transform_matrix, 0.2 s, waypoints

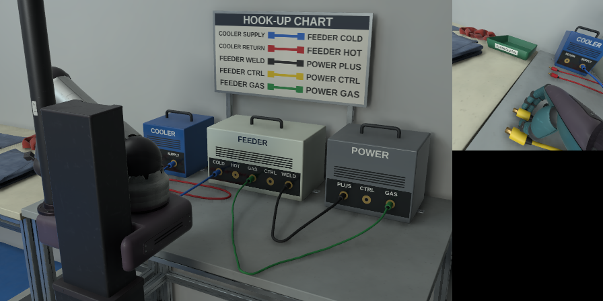R 332 597 837, 8 39 -92, 99 3 10, 21, tips 15 28 124, 24 64 126, 6 65 125, -10 40 66, -21 39 60. Base. Camera -824 -765 1547, 82 49 -31, 51 -86 -2
matrix: -0.065 0.995 0.079 0.332 0.919 0.029 0.394 0.597 0.390 0.099 -0.916 0.837; gripper: 0.021; thumb: 0.015 0.028 0.124; index: 0.024 0.064 0.126; middle: 0.006 0.065 0.125; ring: -0.010 0.040 0.066; little: -0.021 0.039 0.060
base: 0.000 0.000 0.000

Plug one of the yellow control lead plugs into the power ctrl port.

matrix: -0.065 0.995 0.081 0.332 0.919 0.028 0.393 0.596 0.389 0.100 -0.916 0.835; gripper: 0.013; thumb: 0.015 0.032 0.124; index: 0.024 0.058 0.126; middle: 0.006 0.060 0.125; ring: -0.010 0.040 0.065
